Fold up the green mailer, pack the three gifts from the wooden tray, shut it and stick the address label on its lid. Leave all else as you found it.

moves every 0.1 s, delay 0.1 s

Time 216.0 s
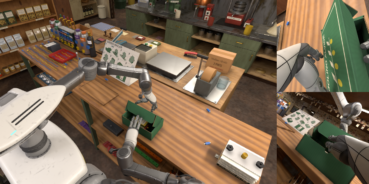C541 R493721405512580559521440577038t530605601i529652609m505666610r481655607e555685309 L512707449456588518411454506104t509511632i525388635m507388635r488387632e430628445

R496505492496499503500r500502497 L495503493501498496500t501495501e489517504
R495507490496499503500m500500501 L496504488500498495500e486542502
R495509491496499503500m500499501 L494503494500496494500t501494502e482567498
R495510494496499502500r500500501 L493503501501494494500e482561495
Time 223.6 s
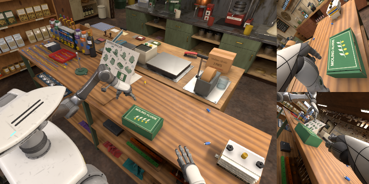C541 R558715345489585552482447583038t530605601i529652609m505666610r481656605e545668220 L481689451505599514400504508073t509510633i517388634m506453580r489457572e391693431

L498499495499506498500
L498499493499508496500e494500500
L498500491499510495500e491500501
L497499490498511494500e490501500
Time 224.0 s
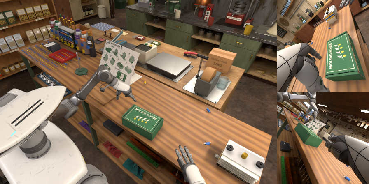C541 R558715345489585552482447583038t530605601i529652609m505666610r481656605e545668220 L482689448510599512402508517073t509510633i517388634m506453580r489457572e390693430

L497498488497513492500e490502499
L497496487496514491500e488501498
R499499500 L496495486496515489500e486501498
L496493487495515486500e484502498
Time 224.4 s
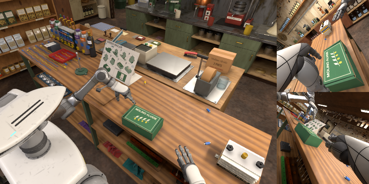C541 R558715345489585552482447583038t530605601i529652609m505666610r481656605e545668220 L481688443523597505408520535073t509510633i517388634m506453580r489457572e385693430

L495490488495514484500e483502498
L493487490494513483500e482501497
L492483494493511480500e480501496
L491481499492509478500e479501496
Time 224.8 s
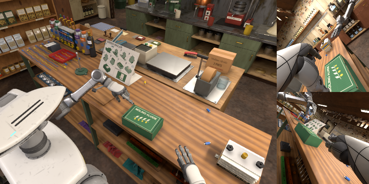C541 R558715345489585552482447583038t530605601i529652609m505666610r481656605e545668220 L480682437548587490427546551074t509510633i517388634m506453580r489457572e375694428

L490479505492506477500e478500496
L489478513491501477500e477500495
L488478522490497476500e476499494
L486480531490493476500e476499493
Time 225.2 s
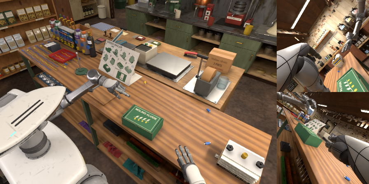C541 R558715345489585552482447583038t530605601i529652609m505666610r481656605e545668220 L477672442573564479449573546074t509510633i517388634m506453580r489457572e365693427

L483483540490488478500e475497493
L479486547490485480500e474496494
L476489549491483482500e475493495
L475491548492483485500e475491496
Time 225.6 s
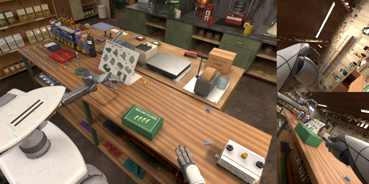C541 R558715345489585552482447583038t530605601i529652609m505666610r481656605e545668220 L471665458590540486465589529074t509510633i516388634m506453580r489457572e356692425

L473489544494484486500e476487498
L473486536496486487500e476484500
L475482527497488488500e476480502
L477478520498490488500e477477503
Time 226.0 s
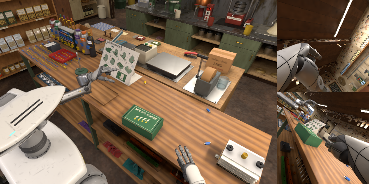C541 R558715345489585552482447583038t530605601i529652609m505666610r481656605e545668220 L460660476598521503479596515074t509510633i516388634m506453580r489457571e345686424

L479476515498491488500e480475504
L481477513498491489500e481474504
L484482512497491490500e482472504
L485488512495489493500e483471504
